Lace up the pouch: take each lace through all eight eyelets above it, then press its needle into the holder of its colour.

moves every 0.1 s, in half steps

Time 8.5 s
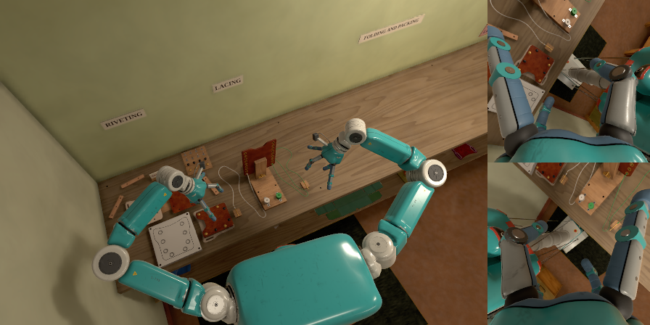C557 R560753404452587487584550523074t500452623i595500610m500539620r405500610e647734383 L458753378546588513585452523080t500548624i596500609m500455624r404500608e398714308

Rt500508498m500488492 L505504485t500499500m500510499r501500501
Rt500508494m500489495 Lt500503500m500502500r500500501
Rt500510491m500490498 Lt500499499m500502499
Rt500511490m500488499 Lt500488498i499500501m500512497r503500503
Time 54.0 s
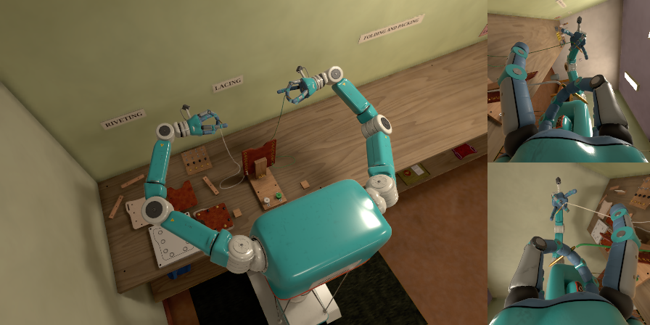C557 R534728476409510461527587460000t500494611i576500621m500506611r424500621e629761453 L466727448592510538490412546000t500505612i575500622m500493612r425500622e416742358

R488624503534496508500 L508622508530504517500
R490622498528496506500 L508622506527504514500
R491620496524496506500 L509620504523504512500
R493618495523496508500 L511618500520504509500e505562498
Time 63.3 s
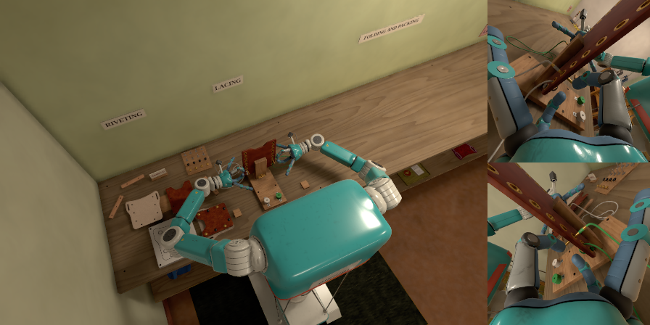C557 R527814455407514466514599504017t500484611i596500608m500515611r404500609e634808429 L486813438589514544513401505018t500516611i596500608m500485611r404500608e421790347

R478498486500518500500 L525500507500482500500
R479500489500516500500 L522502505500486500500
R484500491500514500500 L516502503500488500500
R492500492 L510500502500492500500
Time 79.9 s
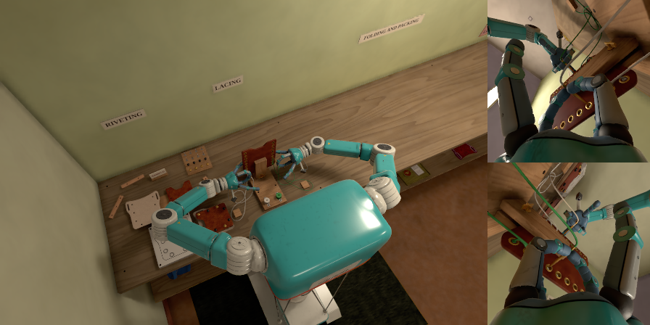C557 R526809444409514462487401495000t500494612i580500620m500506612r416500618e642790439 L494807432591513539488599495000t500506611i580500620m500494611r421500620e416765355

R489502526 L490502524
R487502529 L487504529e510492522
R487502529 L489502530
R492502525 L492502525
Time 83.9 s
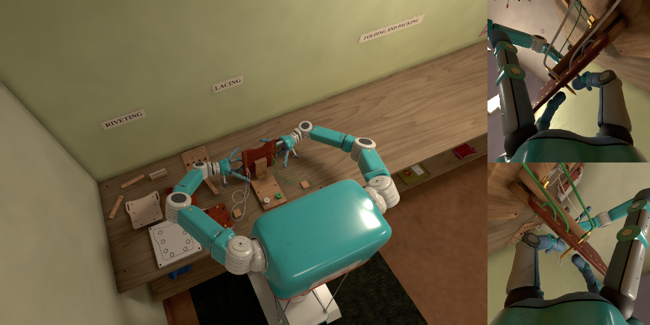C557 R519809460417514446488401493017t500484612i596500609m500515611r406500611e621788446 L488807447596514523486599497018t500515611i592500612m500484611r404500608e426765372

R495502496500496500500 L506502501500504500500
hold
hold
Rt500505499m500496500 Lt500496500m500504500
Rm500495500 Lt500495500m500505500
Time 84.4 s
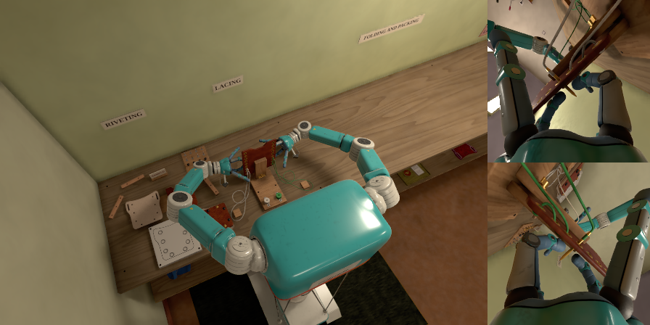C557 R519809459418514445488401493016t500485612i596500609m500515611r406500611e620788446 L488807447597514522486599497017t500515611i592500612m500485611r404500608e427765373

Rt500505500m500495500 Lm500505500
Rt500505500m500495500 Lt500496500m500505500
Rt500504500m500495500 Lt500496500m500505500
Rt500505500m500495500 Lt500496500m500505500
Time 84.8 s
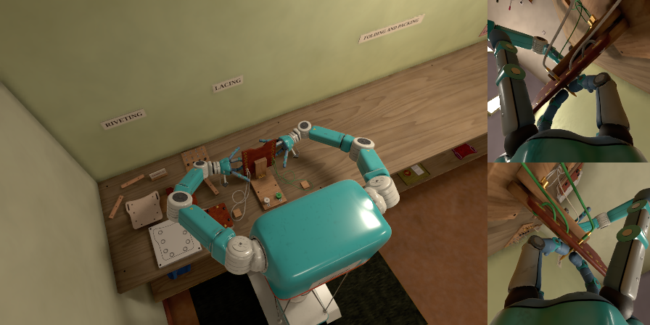C557 R519809459418514445488401493005t500491611i596500609m500510611r406500611e620788446 L488807447597514522486599497006t500510611i592500612m500490611r404500608e427765373

Rt500505500m500495500 Lt500495500m500505500
Rt500500499m500498499r497500498 Lt500495500m500505499
Rt500501498i499500501m500497497r499500499 Lt500499499i503500497m500503498r501500501
Rt500502498i498500502m500496497 Li502500498r503500502
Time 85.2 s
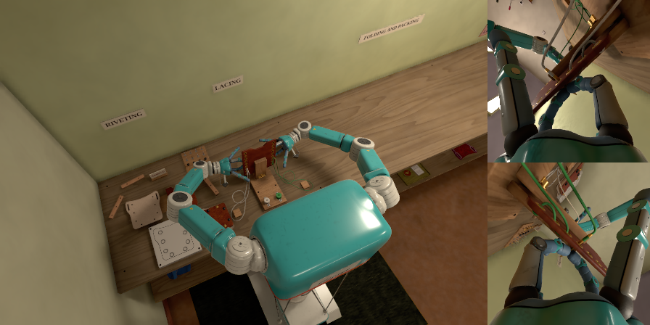C557 R519809459418514445488401493000t500494611i596500609m500507612r405500610e620788446 L488807447597514522486599497000t500506612i592500612m500493613r404500608e427765373

Rr502500501 Li502500499r503500503
Ri498500502r503500503 Lr503500503
Rr504500503
Lr503500503
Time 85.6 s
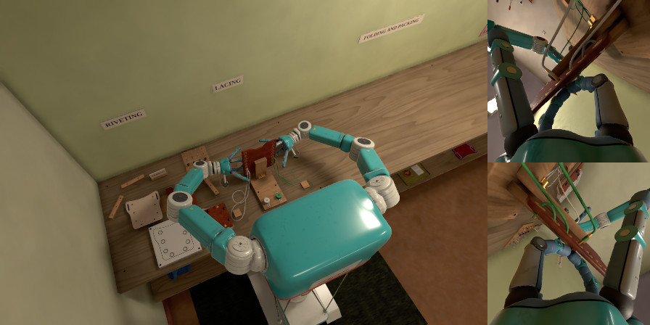C557 R519809459418514445488401493000t500494611i594500611m500507612r408500612e620788446 L488807447597514522486599497000t500507611i593500611m500494612r407500611e427765373

Rt500502499 Li499500501r501500501
hold
hold
hold
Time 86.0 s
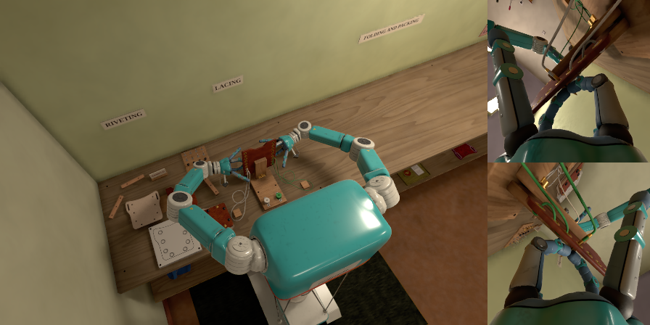C557 R519809459418514445488401493000t500495611i593500611m500507612r410500613e620788446 L488807447597514522486599497000t500507611i592500612m500494612r408500612e427765373

hold
R498500504500506500500 L498500504500496500500
R498498510500512500500 L496500509500488500500
R495498515500518500500 L494500515500482500500
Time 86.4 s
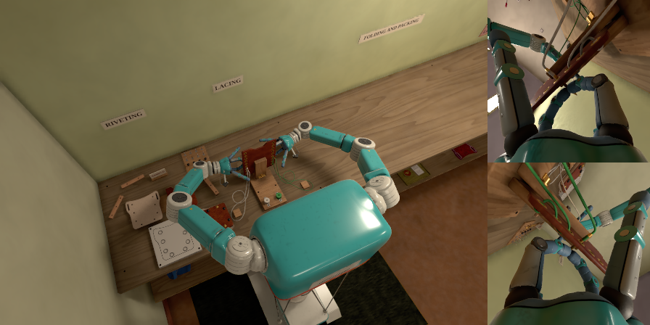C557 R519809461416514448488401494000t500495611i593500611m500506611r410500613e621788446 L488807448596514526486599497000t500507611i592500612m500494611r408500612e427765372

R492500518500520500500 L489500519500480500500
R492502523500518500500 L488500523500482500500
R492500525500514500500 L489500526500484500500
R493500525500510500500 L487502525
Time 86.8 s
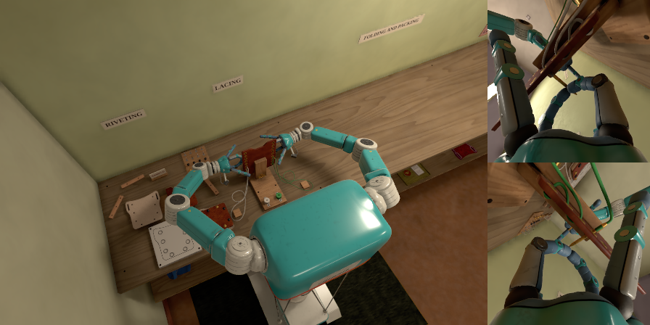C557 R517809465410514459487401495000t500495611i593500611m500506611r410500613e623788446 L485807453592514537487599495000t500507611i592500612m500494611r408500612e425766370

R496500524 L485502520
R503500519 L484500511
R509500510 L487500501
R513502499 L491502492
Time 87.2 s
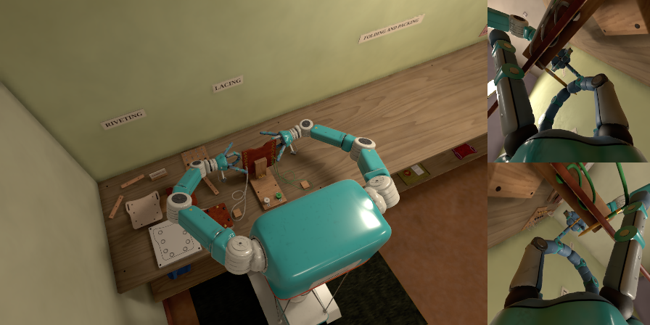C557 R517808470409514462487401496000t500495611i593500611m500506611r410500613e621788446 L482807457591514539487599494000t500507611i592500612m500494611r408500612e427766372

R513502490 L496502485
R512502483 L504502480
R511502479 L510500476
R510502476 L511500474
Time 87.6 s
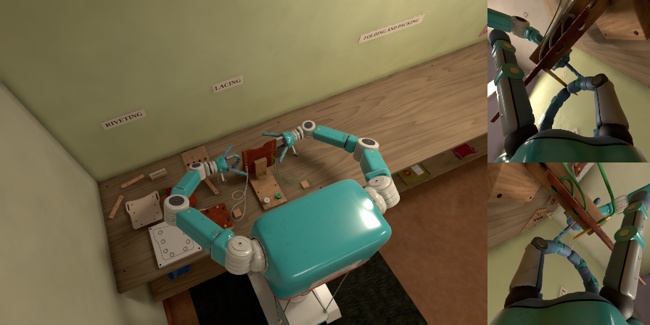C557 R519808468409514462487401496000t500495611i593500611m500506611r410500613e625788445 L482807453591514539487599494000t500507611i592500612m500494611r408500612e424766369

R510502476 L512500472
R510500476 L511502474
R510500478 L510502478e490488487
R507502483 L508500482
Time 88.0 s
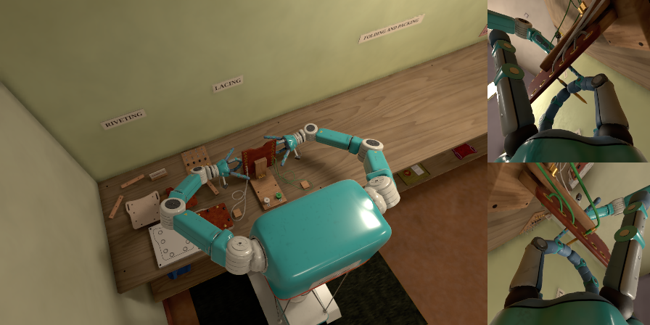C557 R521808463409514462486401496000t500495611i593500611m500506611r410500613e630789444 L484807448591514539487599494000t500507611i592500612m500494611r408500612e422765366

R505502489 L506500487t500498498i501500499m500501499
hold
R500500496
hold
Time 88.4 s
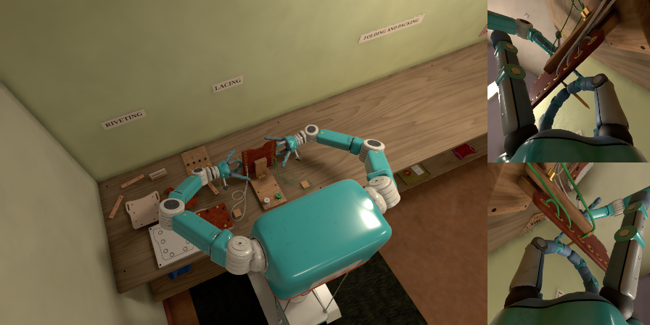C557 R522809462409514462486401496000t500495611i593500611m500506611r410500613e631789444 L485807447591514539487599495000t500506610i591500613m500493611r408500612e421764365

hold
hold
hold
hold
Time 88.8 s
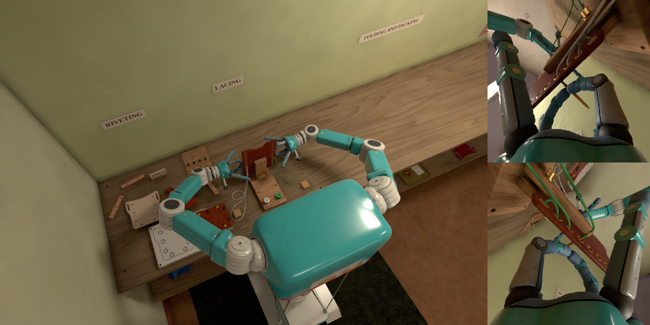C557 R522808462409514462486401496000t500495611i593500611m500506611r410500613e631789444 L485807447591514539487599495000t500506610i591500613m500493611r408500612e421764365

hold
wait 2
Rt500500499m500499499
Rt500495500i501500499m500504500r497500498
Rt500491501i503500498m500509500r494500496
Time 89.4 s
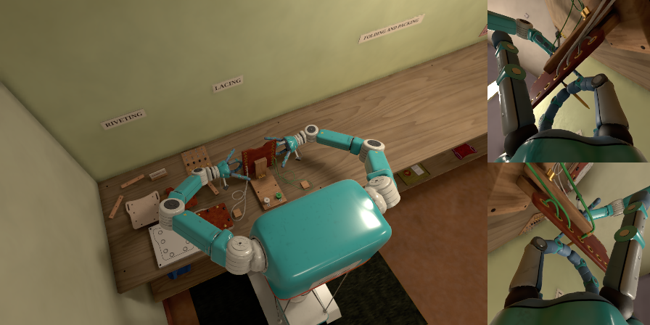C557 R522808462409514462487401496000t500495611i593500611m500506611r410500613e631789444 L485807447591514539487599495000t500506610i591500613m500493611r408500612e421764365

Rt500490500i503500497m500509500r494500495
Rm500507500
Rt500497500
hold
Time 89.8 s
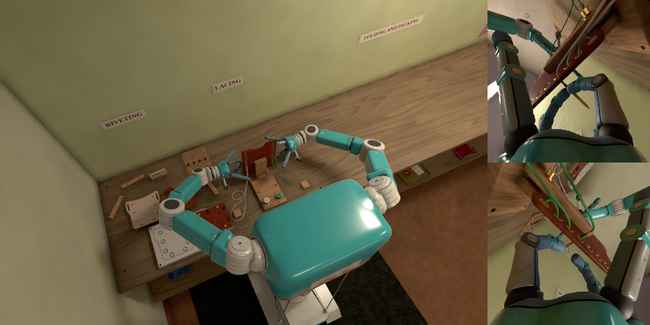C557 R522808462409514462487401496016t500485611i596500609m500514611r406500610e631789444 L485807447591514539487599495000t500506610i591500613m500493611r408500612e421764365

Rr497500497
R499502497500494500500 Lt500499500m500503498
R493502495500486500500
R488502493500480500500r498500498
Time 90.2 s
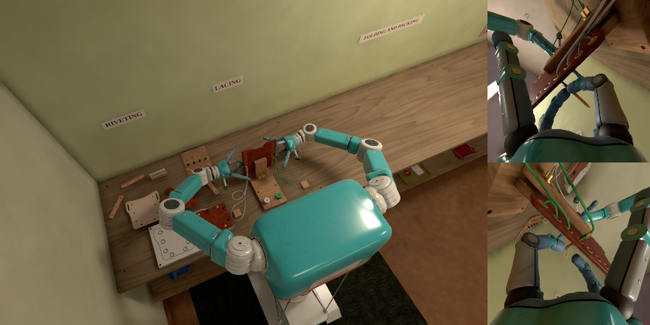C557 R521809461412514455487401495018t500484611i596500608m500515611r406500610e628788445 L485807447591514539487599495000t500506611i591500613m500494611r408500612e421764365

R487502490500478500500
R489502491500482500500
R492504492500488500500
R497502497502494501500
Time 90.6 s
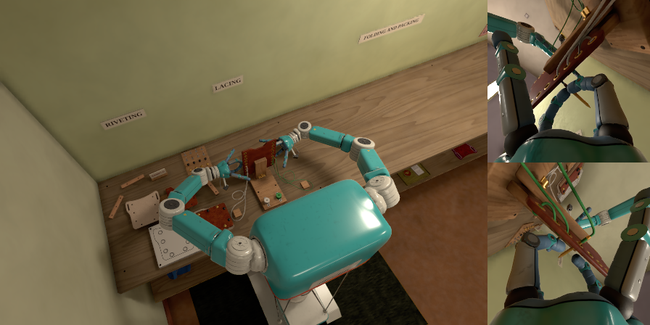C557 R519809459418514445488401494018t500484611i596500608m500515611r406500611e620787446 L485807447591514539487599495000t500507611i591500613m500494611r408500612e421764365

hold
Rr498500498
Rt500505500m500495500r497500498
hold
Rt500505500m500495500
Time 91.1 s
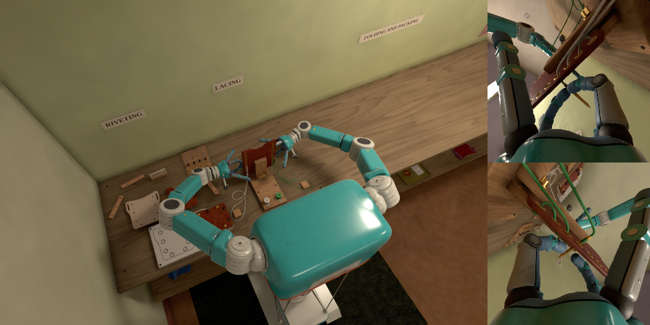C557 R519809459418514445488401493014t500487611i596500608m500514611r406500610e620787446 L485807447591514539487599495000t500507611i591500613m500494611r408500612e421764365

Rt500505500m500495500
Rt500505500m500495500
Rt500505500m500495500
Rt500505500m500495500
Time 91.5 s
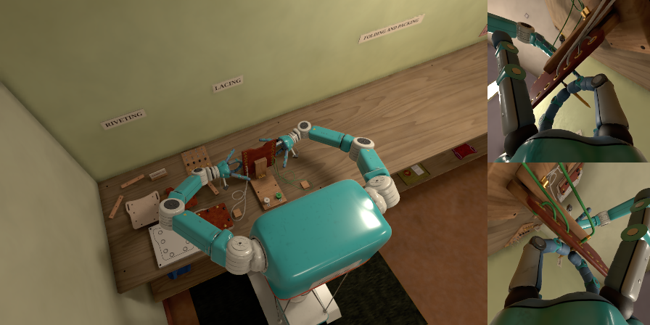C557 R519809459418514445488401493002t500493612i596500608m500508611r404500609e620787446 L485807447591514539487599495000t500507611i591500613m500494611r408500612e421764365

Rt500501499m500498499
Rt500502498i498500502m500497497r502500502
Ri496500503r504500503
Rt500503499i496500504m500496498
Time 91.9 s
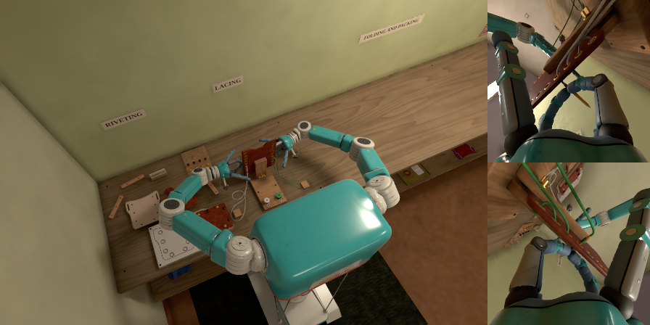C557 R519809459418514445488401493000t500494611i595500610m500507612r405500610e620787446 L485807447591514539487599495000t500507611i591500613m500494611r408500612e421764365

Ri496500503r503500502
Ri497500503r502500502
hold
hold
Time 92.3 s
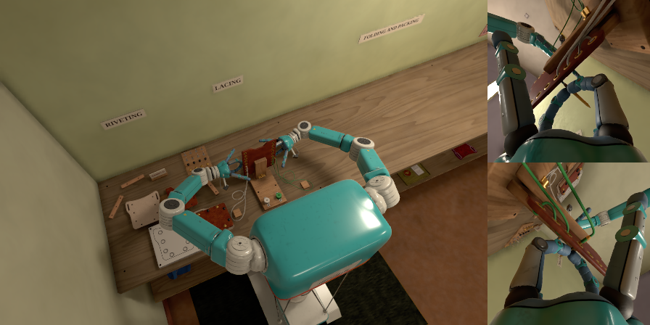C557 R519809459418514445488401493000t500495612i591500613m500507612r408500612e620787446 L485807447591514539487599495000t500507611i591500613m500494611r408500612e421764365

Ri501500499
Rr499500499
Lm500502499
hold
R499502497500496500500m500495497r501500500
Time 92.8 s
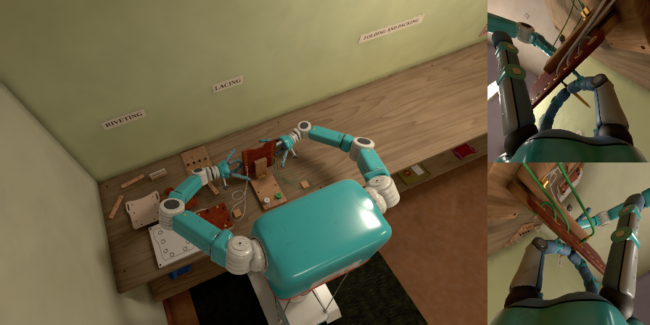C557 R519809459418514445488401493000t500495612i590500614m500507612r408500612e620787446 L485807447591514539487599495000t500506611i591500613m500494611r408500612e421764365

R497502497500492500500
R495500496500488500500r502500501
R495500496500488500500
R495500496500490500500
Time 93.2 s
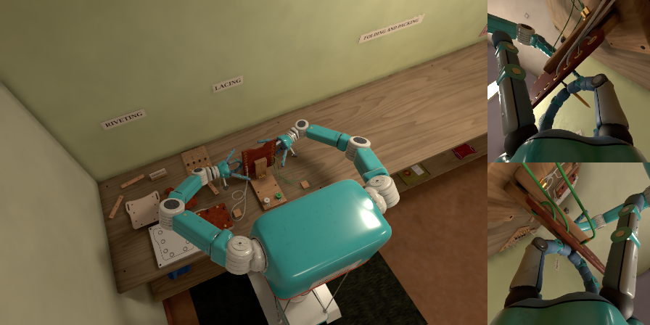C557 R518809459422514439488401492000t500495612i590500614m500507613r410500613e615786447 L485807447591514539487599495000t500506611i591500613m500494611r408500612e421764365

R497500497500494500500
R497500497500496500500
hold
hold
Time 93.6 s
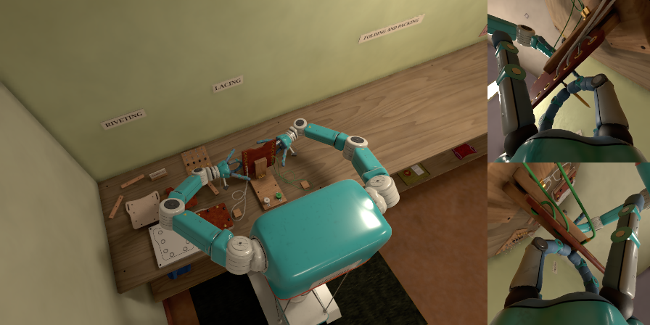C557 R518809459424514436489401492000t500495612i590500614m500507612r410500613e612786447 L485807447591514539487599495000t500506611i591500613m500494611r408500612e421764365

R502502496500506500500
R505502498500512500500
R509502500500514500500
R511500500500516500500
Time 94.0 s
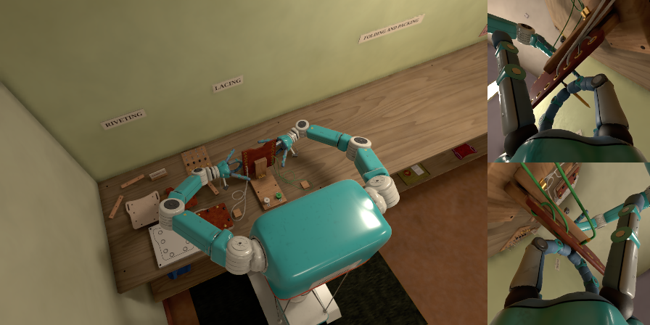C557 R518809459421514440488401493000t500495612i590500614m500507613r410500613e617787447 L485807447591514539487599495000t500506611i591500613m500494611r408500612e421764365

R509500500500514500500
R507502499500508500500
R503502499500504500500
hold
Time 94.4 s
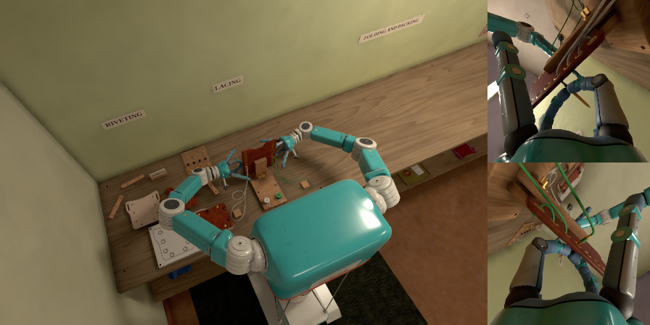C557 R520809459416514447487401494000t500495612i590500614m500506612r410500613e622788446 L485807447591514539487599495000t500506611i591500613m500494611r408500612e421764365

hold
hold
Rt500502498m500497498
hold
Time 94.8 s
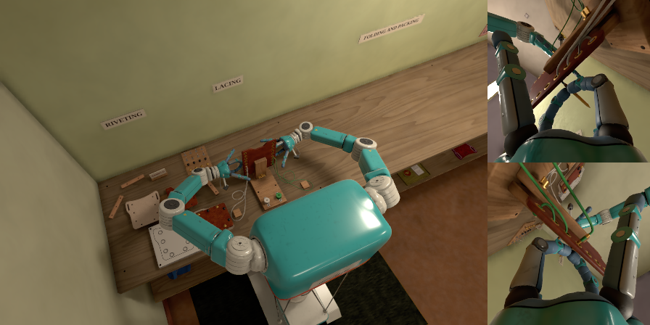C557 R520809459416514447487401494000t500495612i590500614m500506612r410500613e622788446 L485807447591514539487599495000t500506611i591500613m500494611r408500612e421764365

hold
hold
hold
hold
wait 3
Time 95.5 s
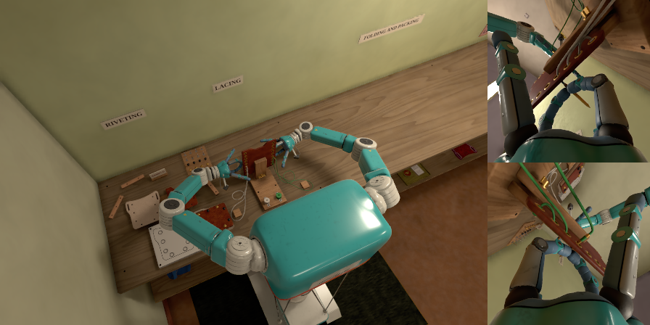C557 R520809459416514447487401494000t500495611i590500614m500506612r410500613e622788446 L485807447591514539487599495000t500506611i591500613m500494611r408500612e421764365

hold
Ri503500498
Rt500501499m500498498r499500500
Rt500495500i503500497m500504499r497500498
Rt500491500i504500497m500508499r495500496
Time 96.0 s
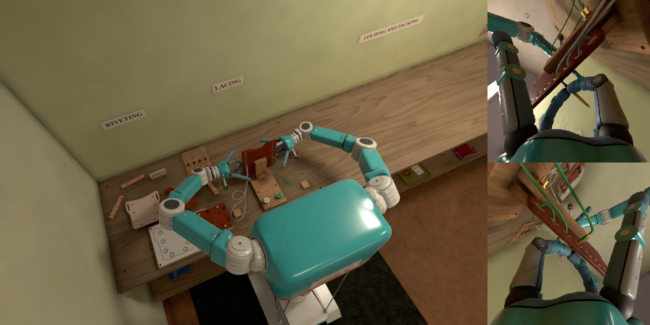C557 R520809459416514447487401494000t500495611i592500612m500506612r409500613e622788446 L485807447591514539487599495000t500506611i591500613m500494611r408500612e421764365

Rt500491500i504500497m500509500r495500496
hold
hold
hold
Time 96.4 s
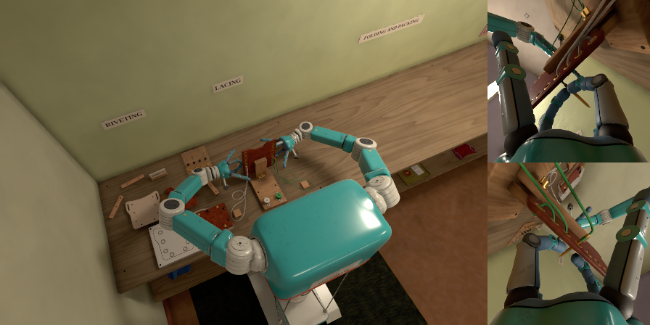C557 R520809459416514447487401494016t500486611i595500610m500515611r403500608e622788446 L485807447591514539487599495000t500506611i591500613m500494611r408500612e421764365

Ri501500499
R499502497502498501500
R494500498502494501500
R491500496500492500500
R493502497500494500500
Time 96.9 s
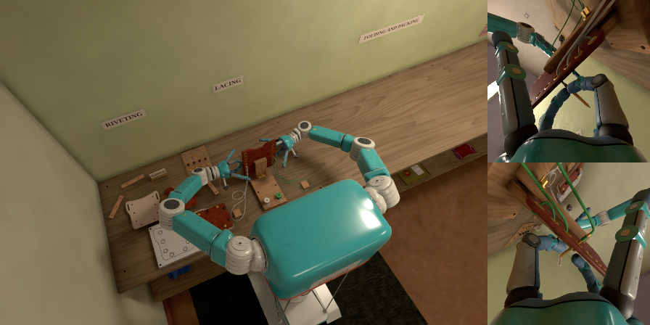C557 R519809459418514445488401493016t500485611i595500610m500515611r404500608e619787446 L485807447591514539487599495000t500506611i591500613m500494611r408500612e421764365

R497502497500496500500
hold
hold
Rt500505500m500495500
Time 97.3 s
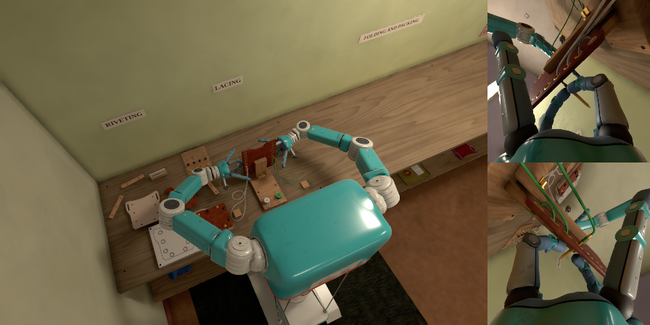C557 R518809459419514443488401493016t500486611i595500610m500515611r404500608e618787447 L485807447591514539487599495000t500506611i591500613m500494611r408500612e421764365

hold
Rt500505500m500495500
Rt500505500m500494500
Rt500505500m500495500
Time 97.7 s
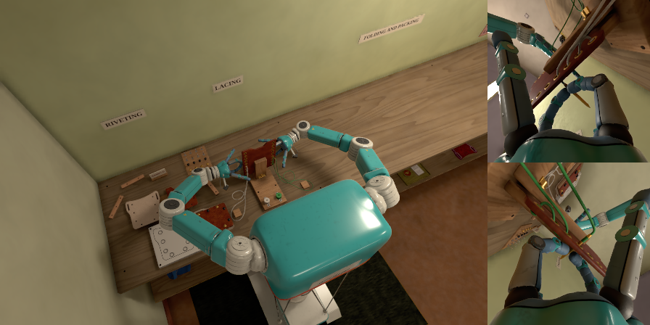C557 R518809459419514443488401493005t500491611i595500610m500510612r404500608e618787447 L485807447591514539487599495000t500506611i591500613m500494611r408500612e421764365

Rt500505500m500494500
Rt500501499m500498499
Rt500501498i499500500m500498497r502500501
Ri499500501r503500502
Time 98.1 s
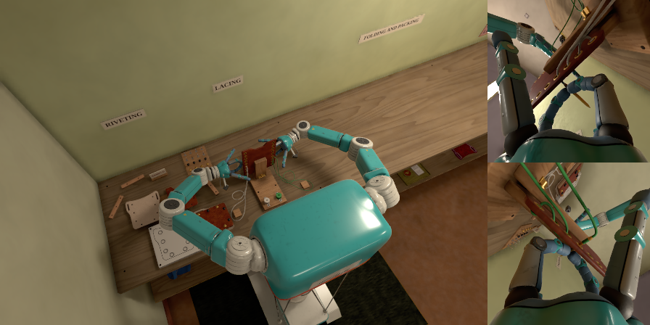C557 R518809459419514443488401493000t500494611i594500611m500507611r405500610e618787447 L485807447591514539487599495000t500506611i591500613m500494611r408500612e421764365

Rt500503499i499500501m500496498r503500502
Rr503500503
Rr502500502
Rr503500503
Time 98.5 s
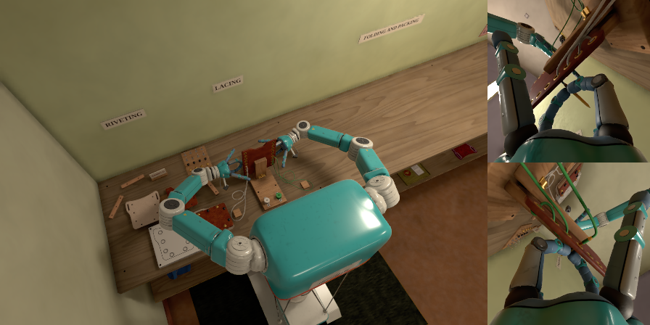C557 R518809459419514443488401493000t500494612i593500611m500507612r407500612e618787447 L485807447591514539487599495000t500506611i591500613m500494611r408500612e421764365

Ri499500500r501500500
hold
hold
Ri498500502
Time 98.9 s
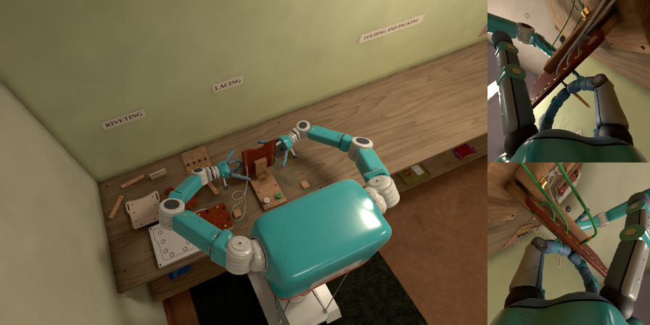C557 R518809459419514443488401493000t500494612i592500612m500507612r411500615e618787447 L485807447591514539487599495000t500506611i591500613m500494611r408500612e421764365

hold
hold
Ri499500500
Ri501500499
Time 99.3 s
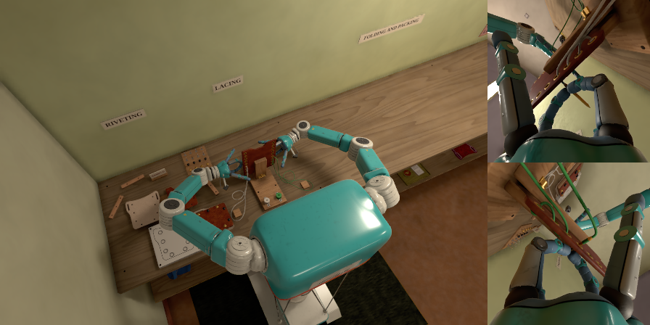C557 R518809459419514443488401493000t500494612i590500614m500507612r411500615e618787447 L485807447591514539487599495000t500506611i591500613m500494611r408500612e421764365

hold
Ri499500500
hold
hold
R502500501500502500500
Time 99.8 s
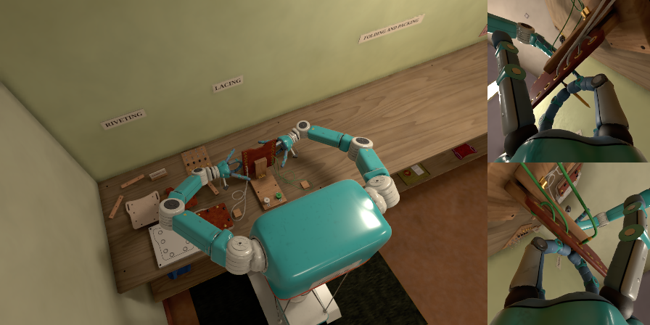C557 R518809459419514443488401493000t500494612i589500614m500507612r411500615e618787447 L485807447591514539487599495000t500506611i591500613m500494611r408500612e421764365

R504500502500504500500
R504500500500504500500
R504500500500504500500
hold
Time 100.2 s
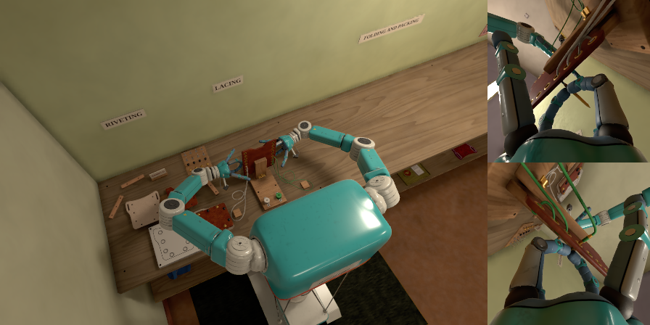C557 R519808460417514446488401494000t500494612i589500614m500507612r411500615e620787446 L485807447591514539487599495000t500506611i591500613m500494611r408500612e421764365

hold
R501502498
hold
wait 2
Ri501500500
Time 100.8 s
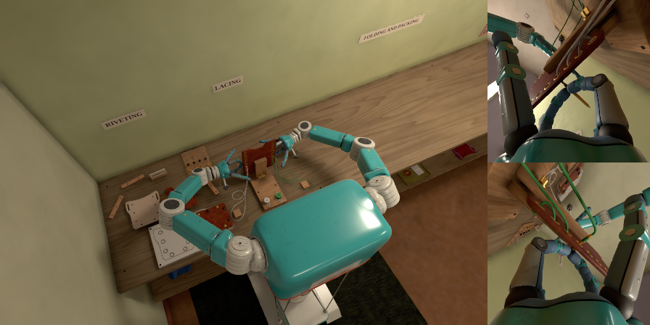C557 R519809460417514446488401494000t500494612i589500614m500507612r411500615e620787446 L485807447591514539487599495000t500506611i591500613m500494611r408500612e421764365

Rt500501499m500499499r498500499
Rt500499500i499500500m500501500r499500500
Rt500498500i499500500m500502500
Rt500495500m500504500
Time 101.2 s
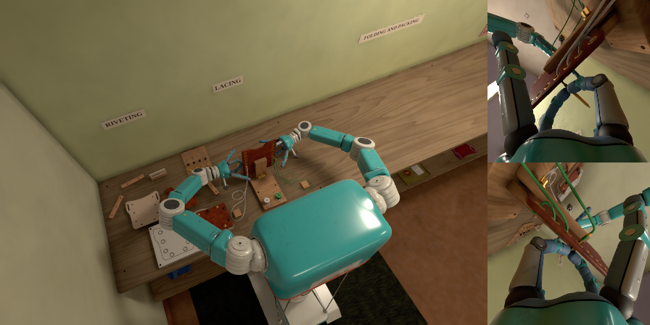C557 R519809460417514446488401494001t500493612i589500614m500508612r412500615e620787446 L485807447591514539487599495000t500506611i591500613m500494611r408500612e421764365

Rt500491499i504500497m500508499r496500497
Rt500493499i504500498
Rr496500497
Ri503500498m500502500r496500497
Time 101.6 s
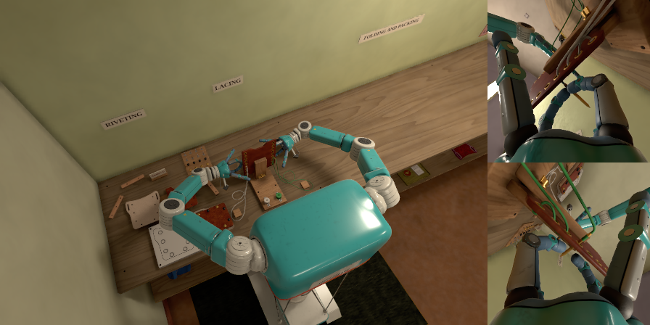C557 R519809460417514446488401494016t500485611i593500611m500515611r408500612e620787446 L485807447591514539487599495000t500506611i591500613m500494611r408500612e421764365

Ri503500497r496500497
hold
Rr497500497
hold
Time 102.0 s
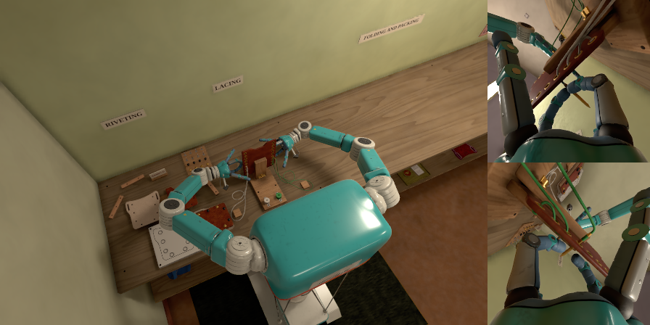C557 R519809460417514446488401494016t500485611i596500609m500515611r405500609e620787446 L485807447591514539487599495000t500506611i591500613m500494611r408500612e421764365

hold
hold
R497502497500498500500
R495502496500496500500
R495502496500496500500
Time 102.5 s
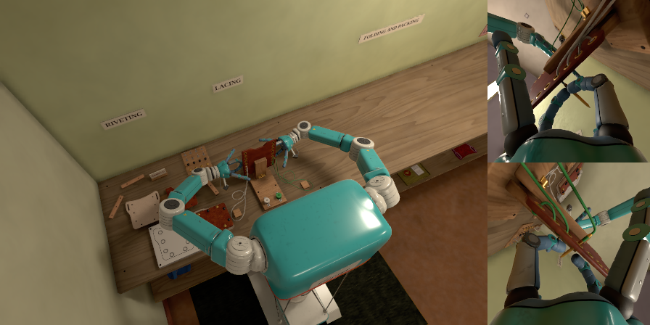C557 R518809459418514445488401494016t500485611i596500608m500515611r404500608e619787446 L485807447591514539487599495000t500506611i591500613m500494611r408500612e421764365

R497502497500496500500
hold
hold
hold
Rt500505500m500495500
